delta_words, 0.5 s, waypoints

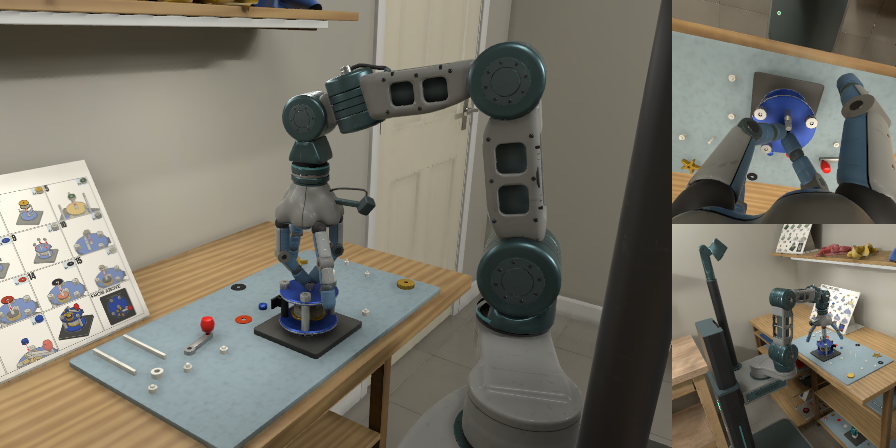R -35 395 892, 0 100 0, -94 0 -35, 0, tips 0 -9 157, 97 0 156, 0 8 157, -98 0 156. Base. Camera 507, 1 32 95, 100 -2 0

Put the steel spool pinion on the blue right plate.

R down 3 open 4t500494501i523500486m500507501r478500486 B500500500
